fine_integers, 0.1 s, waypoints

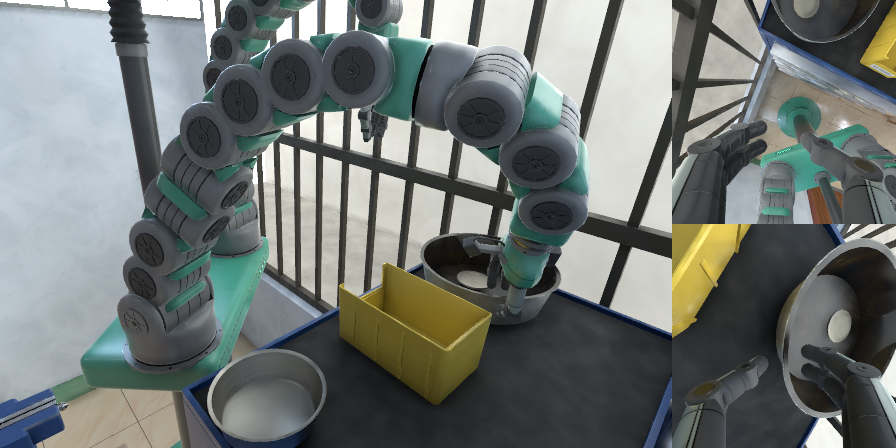R 645 -281 75, 6 42 -90, 13 89 43, 36, tips 0 -26 146, 12 27 147, -12 27 147. L 435 34 281, 0 0 -100, -41 -91 0, 36, tips 0 27 146, 12 -26 147, -12 -26 147. Camera 374 -838 435, -1 92 -40, 100 3 3
64464,-28135,7520,2244,30247,6806,3563,0,-2619,14580,1152,2653,14679,-1151,2654,14679,43506,3393,28050,30734,-6509,6,3586,0,2667,14571,1152,-2629,14671,-1152,-2629,14671

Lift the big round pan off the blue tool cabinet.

64561,-27465,4155,2264,30209,6760,2001,0,-1683,14580,1152,1881,14678,-1151,1881,14678,43507,3382,28046,30732,-6509,4,2012,0,1722,14570,1152,-1857,14671,-1151,-1857,14671
